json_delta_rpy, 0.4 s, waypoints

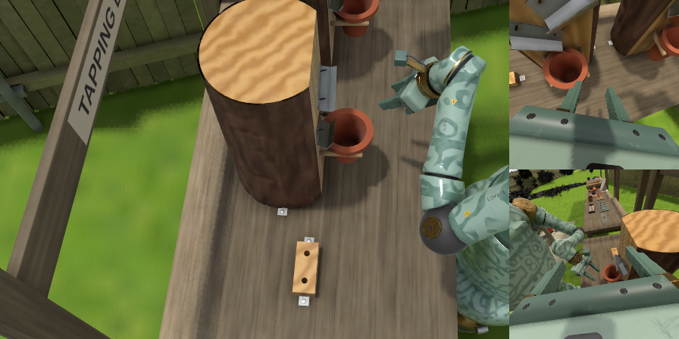R 464 -96 532, -17 91 -37, 98 20 5, 110. L 409 29 245, 60 -16 -79, -32 -95 -5, 44. Base. Camera 320 789 1384, 25 -41 -88, -95 -28 -14

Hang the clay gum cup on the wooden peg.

{"right": {"position": {"x": 0.1, "y": 0.1, "z": 0.0}}, "left": {"position": {"x": -1.7, "y": -0.8, "z": 2.7}, "rotation": {"roll": 0.1, "pitch": 0.1, "yaw": 0.0}}, "base": {"forward": 0.1, "left": 0.0, "turn_left": 0.0}}
